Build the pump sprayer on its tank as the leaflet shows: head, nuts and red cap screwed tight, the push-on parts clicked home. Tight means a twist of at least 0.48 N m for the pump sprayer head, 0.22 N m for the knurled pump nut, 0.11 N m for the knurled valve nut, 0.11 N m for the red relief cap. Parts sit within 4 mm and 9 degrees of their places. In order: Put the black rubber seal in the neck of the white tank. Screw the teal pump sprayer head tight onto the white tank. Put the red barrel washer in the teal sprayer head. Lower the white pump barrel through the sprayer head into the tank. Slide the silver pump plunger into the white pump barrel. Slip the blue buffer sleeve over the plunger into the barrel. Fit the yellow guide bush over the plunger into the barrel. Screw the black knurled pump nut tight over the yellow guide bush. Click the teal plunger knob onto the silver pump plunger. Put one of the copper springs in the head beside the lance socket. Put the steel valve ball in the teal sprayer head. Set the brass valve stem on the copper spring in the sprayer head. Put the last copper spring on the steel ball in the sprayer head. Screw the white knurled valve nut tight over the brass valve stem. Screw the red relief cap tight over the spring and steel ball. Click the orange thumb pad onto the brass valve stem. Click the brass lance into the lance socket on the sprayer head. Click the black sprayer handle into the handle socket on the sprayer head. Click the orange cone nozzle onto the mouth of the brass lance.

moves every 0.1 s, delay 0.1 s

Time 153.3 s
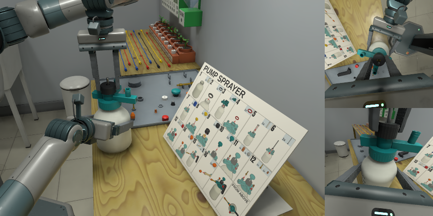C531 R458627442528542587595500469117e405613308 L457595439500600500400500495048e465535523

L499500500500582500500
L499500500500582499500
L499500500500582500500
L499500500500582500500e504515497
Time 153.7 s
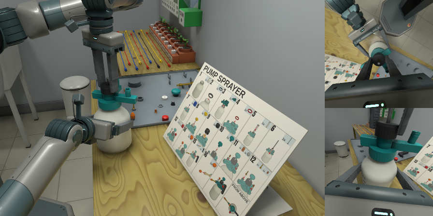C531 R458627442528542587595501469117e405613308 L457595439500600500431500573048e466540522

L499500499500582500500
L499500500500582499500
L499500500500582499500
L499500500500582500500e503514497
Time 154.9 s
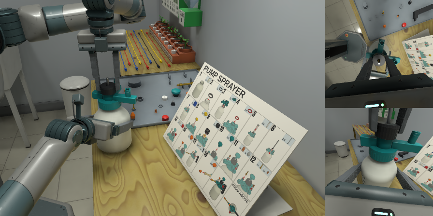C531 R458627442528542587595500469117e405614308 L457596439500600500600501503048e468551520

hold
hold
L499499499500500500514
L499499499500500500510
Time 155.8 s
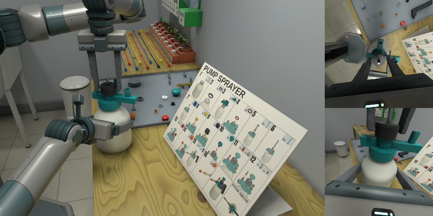C531 R458627442528542587595500470117e405614308 L457596439499600500600501500058e468551520

L499499500501446500500
L499499500501433500500
L499499499500424500500
L499499500500420500500e497486503
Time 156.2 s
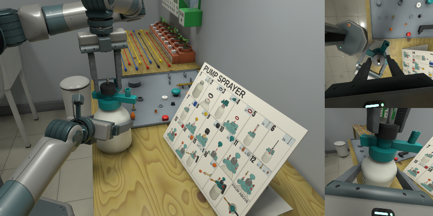C531 R458627442528541587595500470117e405614308 L457596439500600500590500544058e468549520

L498499499500419500500
L498499500500418500500
L498499499500418500500
L499499500500418500500
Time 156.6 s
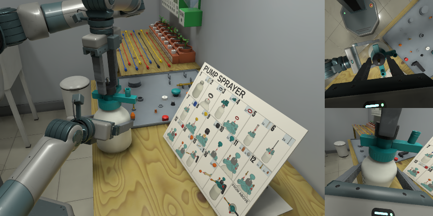C531 R458627442528542587595500470117e405613308 L457596439499600500527500596058e467545521

L499498499500418500500e496484502
L499499499500418500500
L499498499501418500500
L499499499500418500500
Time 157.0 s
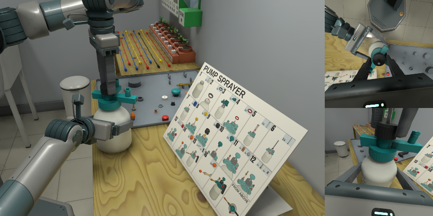C531 R458627442528542587595500470117e405613308 L457596439500600500444500583058e466540522

L499498500500418500500
L499499500500418500500e496486502
L498499500500418500500
L498499500500418500500
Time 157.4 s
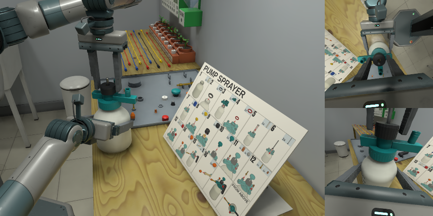C531 R458627442528542587595500470117e405613308 L457596439500600500401500512058e465536523

L499499499500418500500
L499499499500418500500e496485500
L499499499500418500500
L499499500500418500500
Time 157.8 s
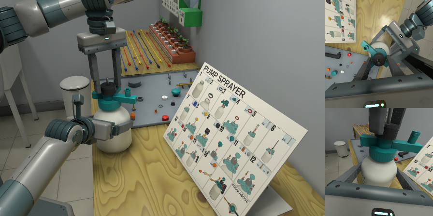C531 R458627442528542587595500470117e405613308 L457596439500600500427500432058e463532523

L499499500500418500500e495484500
L499499500500418500500
L499498499499418500500
L498498499499419500500
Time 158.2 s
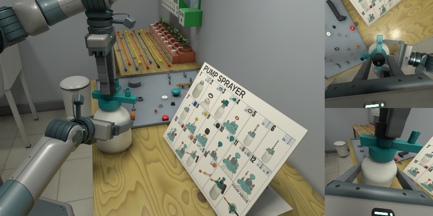C531 R458627442528542587595500470117e405613308 L457596439500600500504500400058e462527523

L498499500499425500500e495486498
L499499500500435500500
L499499500500455500500
L499499500500474500485
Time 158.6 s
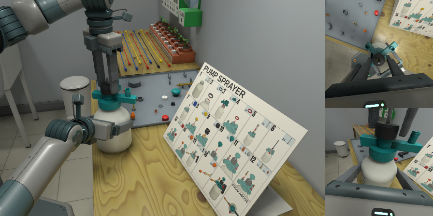C531 R458627442528542587595500470117e405613308 L457596439500600500575500434058e460522523

hold
hold
hold
L499499499500503500500
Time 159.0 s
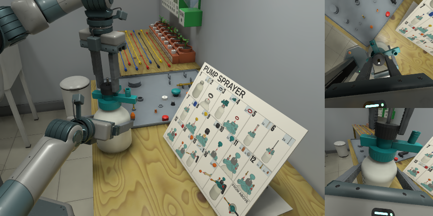C531 R458627442528542587595500470117e405613308 L457596439500600500588500453047e460521523

L499499499500517500495
L499499499500534500500
L499499499500554500500e504510501
L499500499500568500500
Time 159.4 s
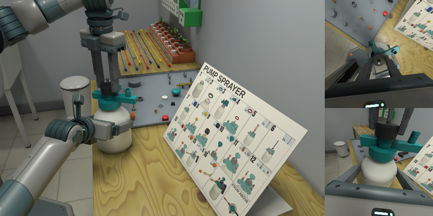C531 R458627442528542587595500469117e405613308 L457596439500600500581500442047e460522523

L499500499500576500500
L499500499500580500500
L499500500500581500500e506517500
L499500500500582500500
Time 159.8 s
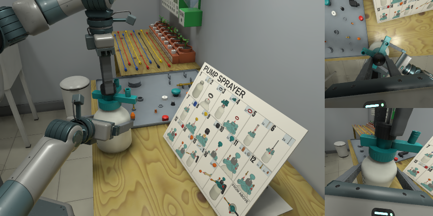C531 R458627442528541587595501469117e405613308 L457596439500600500521500402047e462526523

L499500500499582500500
L499500499500582500500
L499500499500582500500e506517498
L499500499500582499500
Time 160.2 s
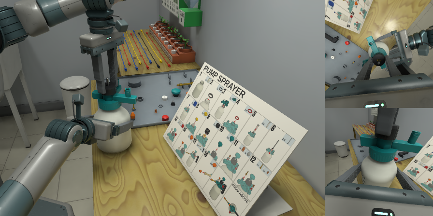C531 R458627442528542587595500469117e405613308 L457596439500600500439500421047e463531523

L499500499499582500500
L499500499499582500500e504514498
L499500499500582500500
L499500499500582500500
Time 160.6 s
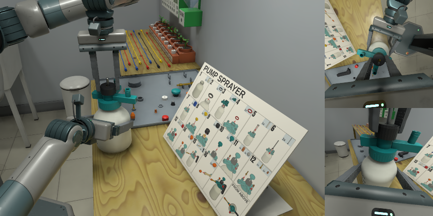C531 R458627442528541587595501469117e405613308 L457596439499600500400499495047e465536523

L499500499500582500500
L499500500499582500500e503514498
L499500500499582500500
L499500500499582500500
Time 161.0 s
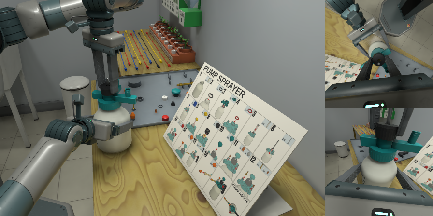C531 R458627442528541587595501469117e405613308 L457596439499600501431499573047e466540522

L499500499500582500500
L499500499500582499500
L499500499500582499500e504515495
L499500499499583500500
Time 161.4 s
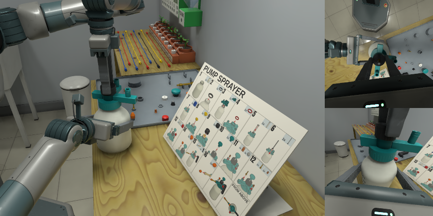C531 R458627442528541587595501469117e405613308 L457596439499600501510499599047e467544521

L499500500500583500500
L499500500500581500500e503515497
L499500499500575500500
L499500499500565500500
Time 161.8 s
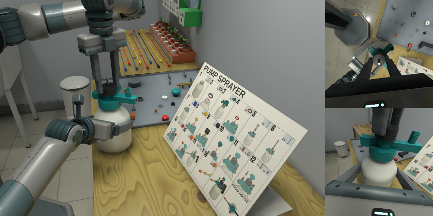C531 R458627442528542587595501469117e405613308 L457596439500600500583500556047e468549520

L499500499500545500500
L499500500500526500500
hold
hold
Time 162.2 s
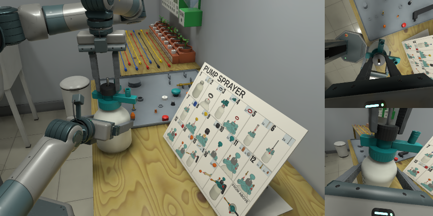C531 R458627442528541587595501469117e405613308 L457596439500600500600500503047e468551519

hold
hold
L499500499500500500514
L499500499500500500510
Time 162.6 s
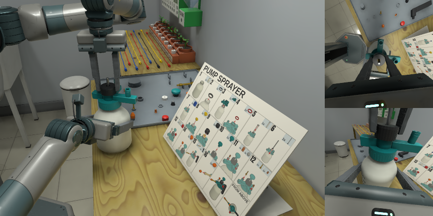C531 R458627442528542587595500469117e405613308 L457596439500600500600500499047e468552519

hold
hold
L499498500500497500500
L499498500500484500500e499496502
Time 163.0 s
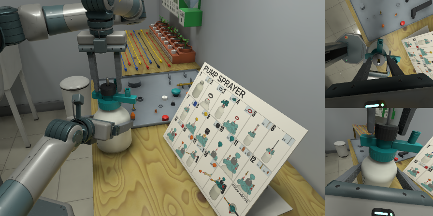C531 R458627442528542587595500470117e405613308 L457596439500600500600500499057e469552519

L499499500500468500500
L498499500500450500500e496481504
L498499500500438500500e495476506
L499498500500430500500
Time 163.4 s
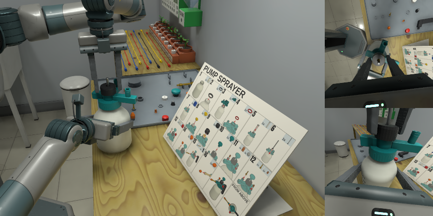C531 R458627442528542587595500470117e405613308 L457596439500600500595500532057e468550520

L498499500500427500500e495479505
L499499499500425500500
L499499499500425500500
L499499499500425499500
